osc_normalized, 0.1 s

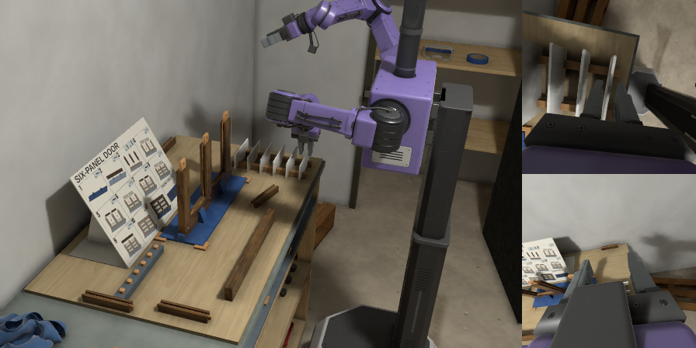R 514 -158 1330, 87 0 -49, 0 -100 0, 60. L 357 -156 940, 0 -29 -96, -100 1 0, 22. Base. Camera -12 1736 1924, 24 -84 -49, -96 -29 3

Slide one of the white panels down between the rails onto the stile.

[0.000, 0.000, 0.000, 0.000, 0.000, 0.000, -0.29, -0.001, -0.003, -0.008, 0.000, 0.000, 0.000, 0.52, 0.000, 0.000, 0.000]
